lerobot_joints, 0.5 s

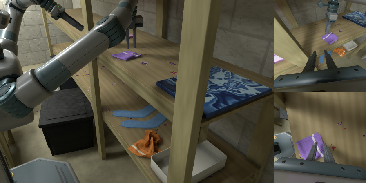R joints 121 12 -99 60 -62 91 -18, 711 -23 532, 13 17 -98, 92 -39 5, 25. L joints 147 52 -95 130 100 -71 -118, 490 156 628, 70 -31 -64, -40 -92 0, 36. Torso joints 469. Base. Camera 66 -1037 878, 49 73 -47, 83 -56 0
{"right_j1.pos": 120.6, "right_j2.pos": 11.6, "right_j3.pos": -98.6, "right_j4.pos": 59.8, "right_j5.pos": -62.0, "right_j6.pos": 90.7, "right_j7.pos": -18.1, "right_grip.pos": 19, "left_j1.pos": 146.7, "left_j2.pos": 52.0, "left_j3.pos": -94.5, "left_j4.pos": 130.2, "left_j5.pos": 99.9, "left_j6.pos": -70.9, "left_j7.pos": -118.5, "left_grip.pos": 28, "t1.pos": 469.1, "forward.pos": 0.0, "left.pos": 0.0, "turn_left.pos": 0.0}

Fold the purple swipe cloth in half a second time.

{"right_j1.pos": 124.6, "right_j2.pos": 11.3, "right_j3.pos": -103.1, "right_j4.pos": 69.5, "right_j5.pos": -66.7, "right_j6.pos": 76.6, "right_j7.pos": 24.1, "right_grip.pos": 22, "left_j1.pos": 146.6, "left_j2.pos": 52.0, "left_j3.pos": -94.5, "left_j4.pos": 130.2, "left_j5.pos": 99.9, "left_j6.pos": -70.9, "left_j7.pos": -118.5, "left_grip.pos": 28, "t1.pos": 469.1, "forward.pos": -0.1, "left.pos": 0.0, "turn_left.pos": 0.0}
